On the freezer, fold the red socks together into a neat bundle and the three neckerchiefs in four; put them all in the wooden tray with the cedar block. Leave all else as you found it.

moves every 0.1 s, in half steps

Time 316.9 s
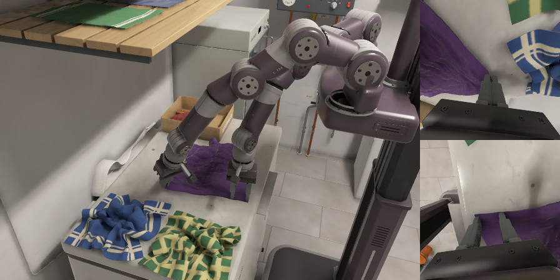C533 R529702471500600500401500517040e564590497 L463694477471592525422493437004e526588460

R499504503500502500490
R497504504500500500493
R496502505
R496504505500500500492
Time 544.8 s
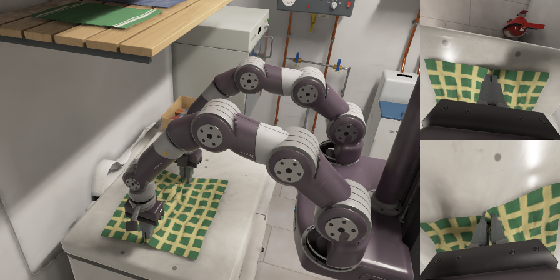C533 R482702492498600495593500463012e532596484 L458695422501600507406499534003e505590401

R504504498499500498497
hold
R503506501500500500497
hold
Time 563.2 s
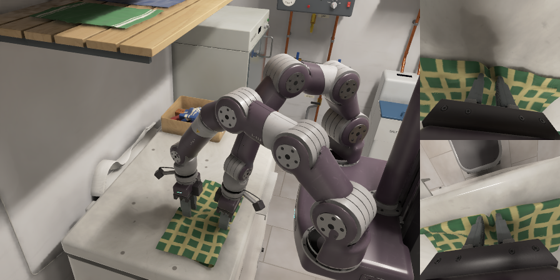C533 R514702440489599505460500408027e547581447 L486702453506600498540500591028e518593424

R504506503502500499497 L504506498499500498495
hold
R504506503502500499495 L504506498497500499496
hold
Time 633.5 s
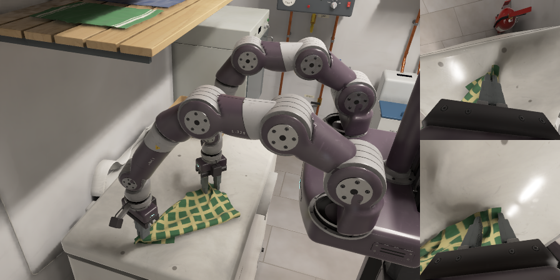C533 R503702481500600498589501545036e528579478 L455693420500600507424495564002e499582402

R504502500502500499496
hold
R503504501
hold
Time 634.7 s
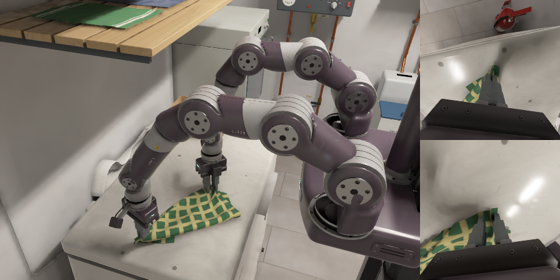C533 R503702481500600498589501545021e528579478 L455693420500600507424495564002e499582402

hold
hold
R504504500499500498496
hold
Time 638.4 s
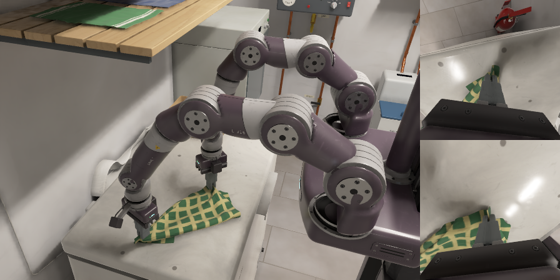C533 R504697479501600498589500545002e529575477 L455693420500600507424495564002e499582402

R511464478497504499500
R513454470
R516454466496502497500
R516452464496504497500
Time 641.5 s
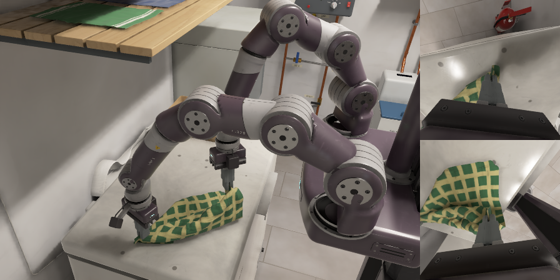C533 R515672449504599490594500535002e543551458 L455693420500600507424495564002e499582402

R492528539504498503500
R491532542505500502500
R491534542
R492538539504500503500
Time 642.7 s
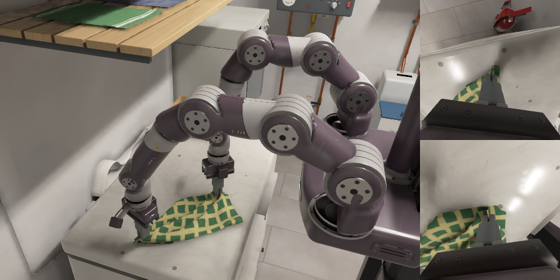C533 R509698472501600497593500536002e531573472 L455693420500600507424495564002e499582402

R501532513503500501500
R500518509
R502506504
hold
hold
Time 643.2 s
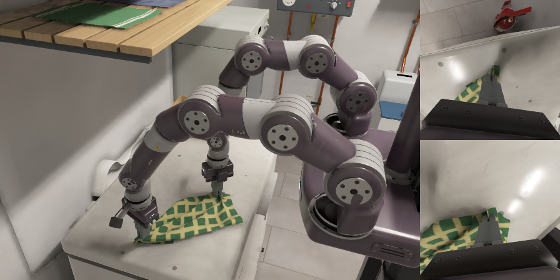C533 R509702473501600498593500536002e529577473 L455693420500600507424495564002e499582402

R502498499501500502518
R502496499503500501527
R502492499
R502484499500502500511
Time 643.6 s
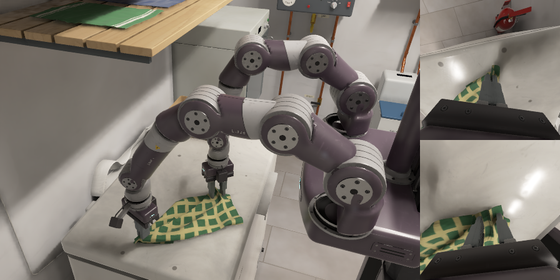C533 R509701473501600499593500536029e529577472 L455693420500600507424495564002e499582402

R504470498498508501500
R505460497497514499505
R506464494497516499500
R503472494497518499500
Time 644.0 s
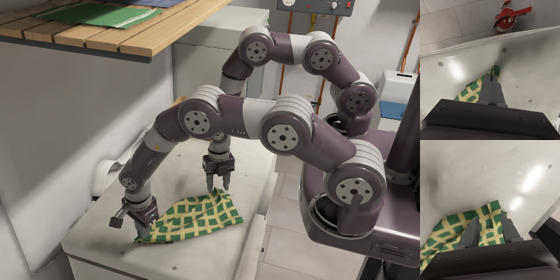C533 R509694472500600497596500527045e532570472 L455693420500600507424495564002e499582402

R505478493499520498500
R505480493500520500500
R506482490498520501500
R508484489498522501500
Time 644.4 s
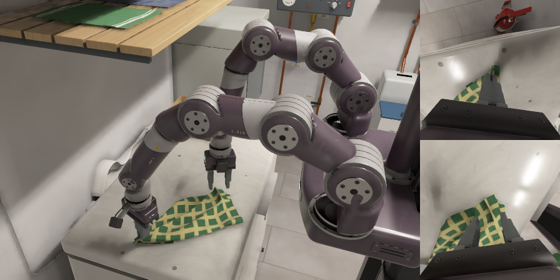C533 R510690470500600496599500512045e534566471 L455693420500600507424495564002e499582402

R508484489500522500500
R508486486499522498500
R507486484498524501500
R508488486498524501500
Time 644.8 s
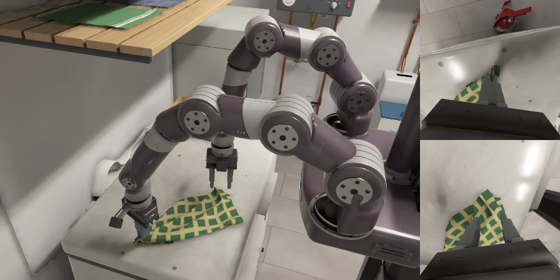C533 R511687467499600496600501494045e535563469 L455693420500600507424495564002e499582402

R510490485497524499500
R509490484498524501500
R509490484500524500500
R510492485499526498500
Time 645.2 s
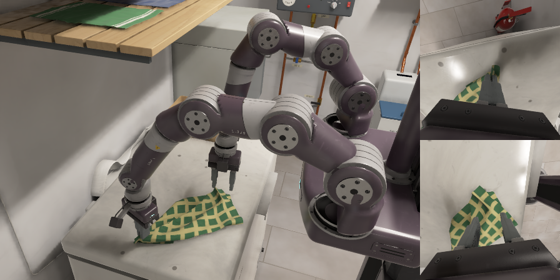C533 R513685464498600495597501476045e536561467 L455693420500600507424495564002e499582402

R509494484498526501500
R511496483498524501500
R509498484498524501500
R509500484500526500500
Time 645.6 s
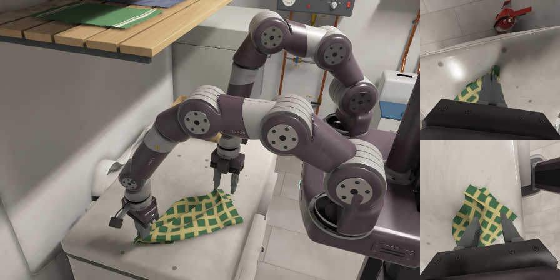C533 R514684460496600494590501457045e537560464 L455693420500600507424495564002e499582402

R509500484500526500500
R509498484500524500500
R508498482500524500500
R508500482500524500500
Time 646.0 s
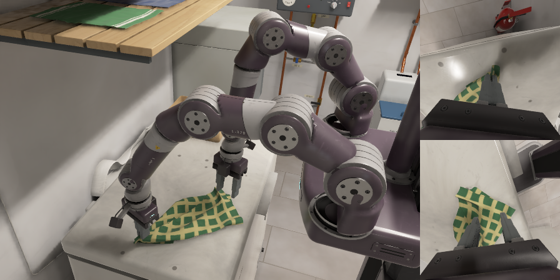C533 R516684456496600495580501440045e537559461 L455693420500600507424495564002e499582402

R508500482500524500500
R508500482498524501500
R509502484498524501500
R509502484500522500500
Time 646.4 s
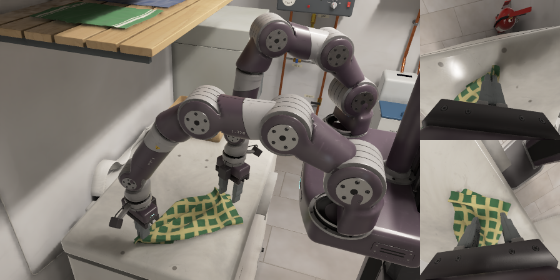C533 R517685452494600496567501426045e538560457 L455693420500600507424495564002e499582402

R508502482500522500500
R508504482500522500500
R507504484500522500500
R507504484500520500500
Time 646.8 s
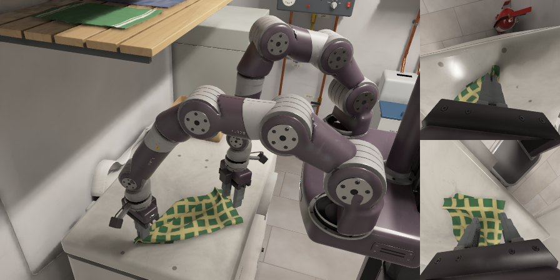C533 R519686448494600497554501416045e537560453 L455693420500600507424495564002e499582402

R506504483500518500500
R507506484500518500500
R507506484498518501500
R507506487498516501500
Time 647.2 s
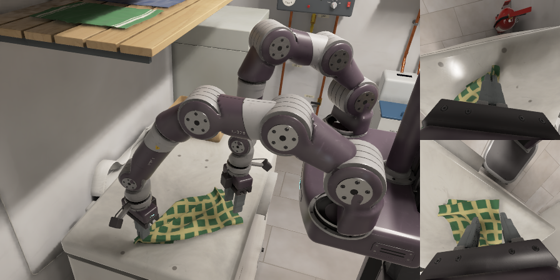C533 R520687444494600498541500409045e538562450 L455693420500600507424495564002e499582402

R505502493500510500500
hold
hold
hold
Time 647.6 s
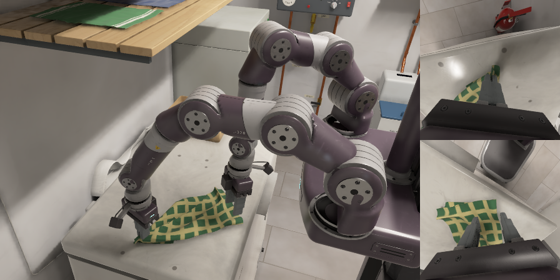C533 R520688443494600498537501407045e537562449 L455693420500600507424495564002e499582402

R506510499500500500497
R509524495501502497500
R508530493501504497500
R506532494501506497500
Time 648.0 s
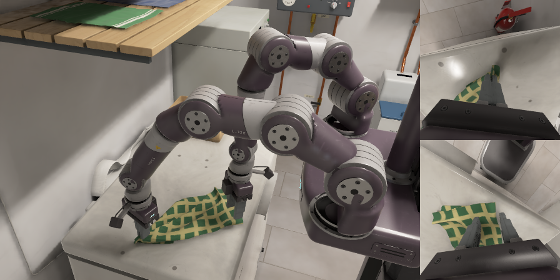C533 R521692442495600499535500406042e536566447 L455693420500600507424495564002e499582402

R504532495501506497500
R503532496501504497500
R504530498
R503526501499502498500
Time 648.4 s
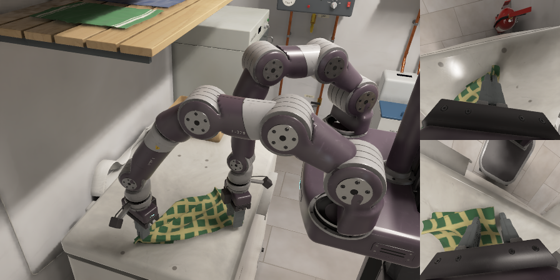C533 R522700442497600499532500405042e534573445 L455693420500600507424495564002e499582402

R503514501
R502502499500502500500
hold
R503500501
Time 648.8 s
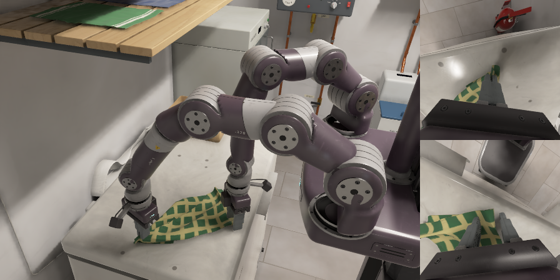C533 R522702441498600499531500405042e533575445 L455693420500600507424495564002e499582402

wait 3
R503500501
R503502501
R503504501
hold
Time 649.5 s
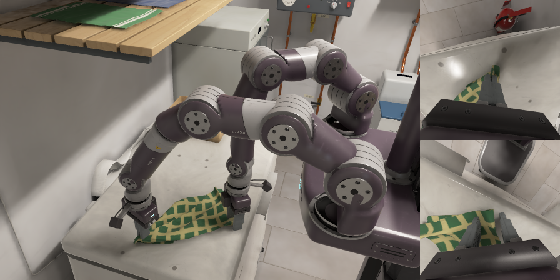C533 R522702441498600500531500405042e533576445 L455693420500600507424495564002e499582402

hold
hold
R501504502
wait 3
R503502501
R503502501498500501497
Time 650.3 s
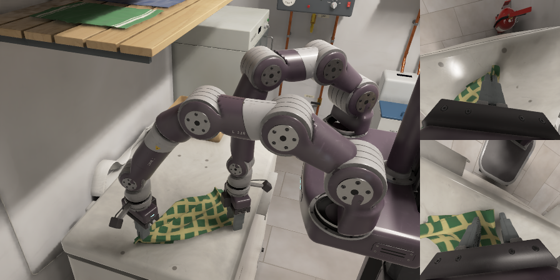C533 R522702442498600500531500405042e533576445 L455693420500600507424495564002e499582402

hold
R502504499499500498496
R502502499
R502502499500500500496
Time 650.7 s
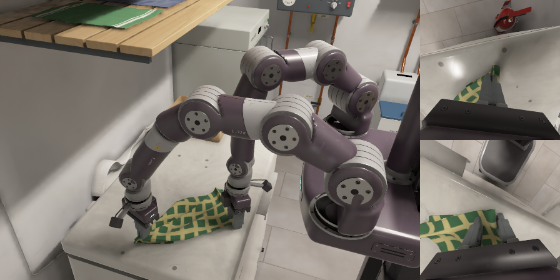C533 R522702442498600500531500405035e533576445 L455693420499600507424495564002e499582402

hold
R502504499498500501497
hold
R500502500497500499497
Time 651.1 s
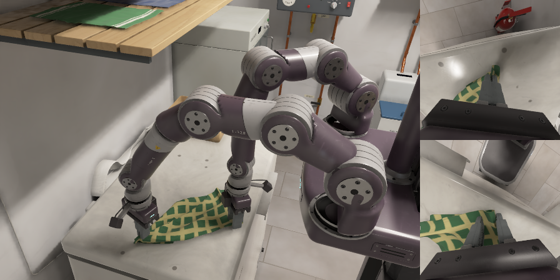C533 R522702442497600500531501405029e533576445 L455693420500600507424495564002e499582402

hold
R500504500500500500497
hold
R502502499500500500497
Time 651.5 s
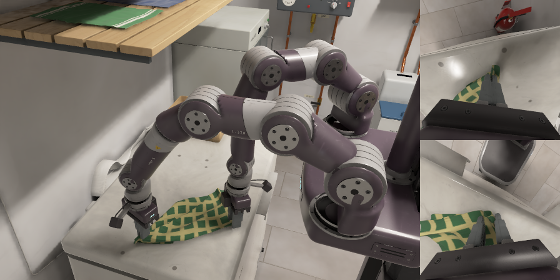C533 R522702442498600500531501405024e533576445 L455693420500600507424495564002e499582402

hold
R501504502498500501496
hold
R503502501500500500496
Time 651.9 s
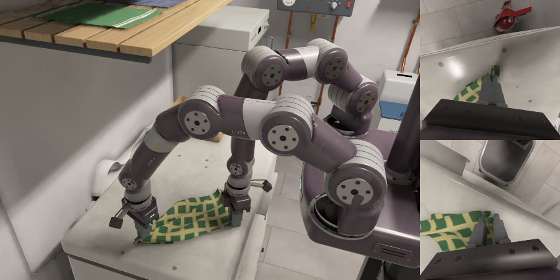C533 R522702442497600499531500405019e533576445 L455693420500600507424495564002e499582402

hold
R500504500499500498495
hold
R503504501498500501496
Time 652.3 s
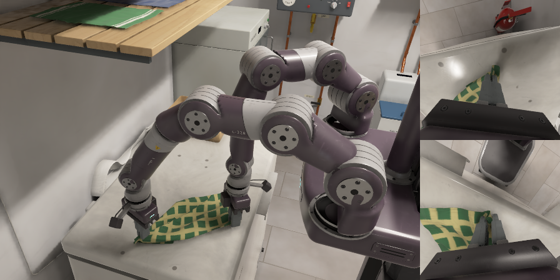C533 R522702441499600499531500405013e532576445 L455693420500600507424495564002e499582402

hold
R503502501500498500494
hold
R503504501500500500495
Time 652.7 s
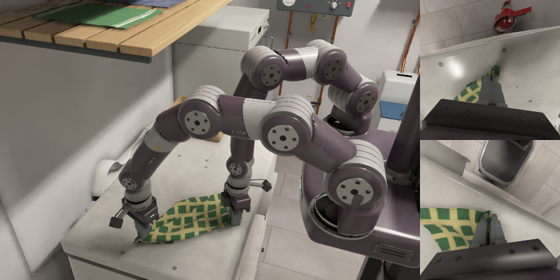C533 R522702442498600499532500405010e533576445 L455693420500600507424495564002e499582402

R503504501500500500495
R502504499500500500495
hold
hold
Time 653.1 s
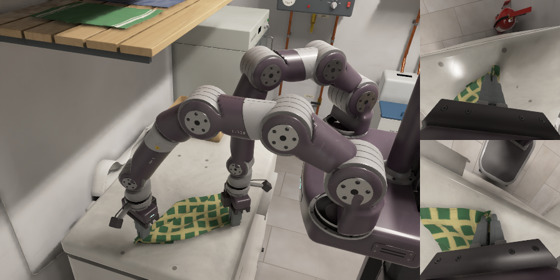C533 R522702442498600500531500405009e533576445 L455693420500600507424495564002e499582402

hold
hold
R501494502
R501488502
R501484502498500501500
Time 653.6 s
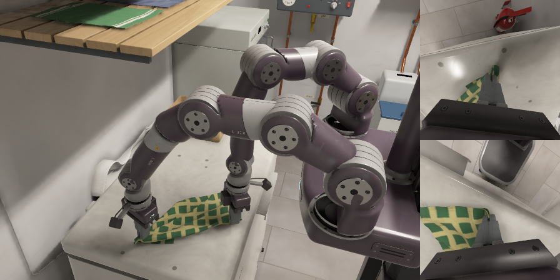C533 R521701442498600499531500405003e533574445 L455693420500600507424495564002e499582402

R499480503
R499478503
R502480504498498501500
R502482504499498503500
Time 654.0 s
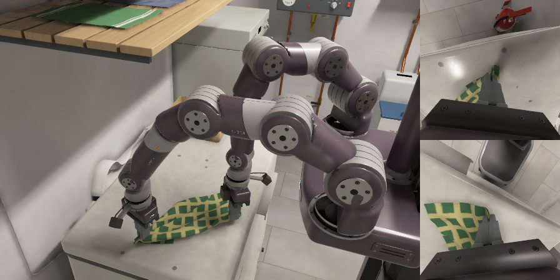C533 R521696442497600498532499405003e534570447 L455693420500600507424495564002e499582402

R501484502
R503490501
hold
hold
R503498501
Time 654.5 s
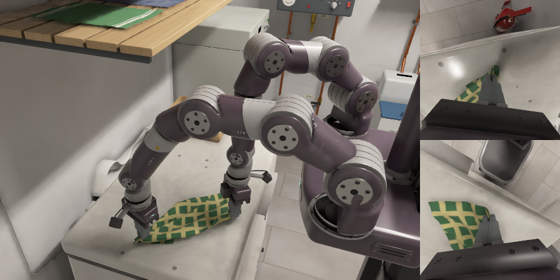C533 R521695442497600498532500405003e534568447 L455693420500600507424495564002e499582402

L503496501
Re498502501 Le504504500
Re499502503 Le504508500
hold
